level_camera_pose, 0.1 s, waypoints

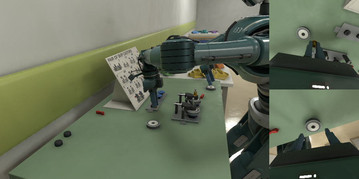R 463 387 1181, 34 92 -20, 51 0 86, 73. L 75 355 800, 12 99 -5, 34 0 94, 13. Base. Camera 1290, -1 34 94, 100 4 0
R616597545534592480551500586073 L519589450512599495534500594013 B500500500

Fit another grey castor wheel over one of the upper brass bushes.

L537584451513599495534500594000 B499500500
